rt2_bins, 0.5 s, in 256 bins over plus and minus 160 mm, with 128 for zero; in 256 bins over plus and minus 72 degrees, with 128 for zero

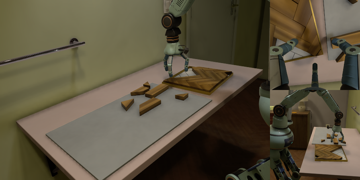R 467 199 84, -5 -2 -100, 33 94 -3, 104, tips 0 -60 146, 52 30 147, -52 30 147. Base. Camera -490 783 478, 86 -32 -40, -38 -92 -9

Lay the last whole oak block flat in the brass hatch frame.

0 98 205 109 129 124 150 68 128 128 128 128 128 128 128 128 128 128 128 128
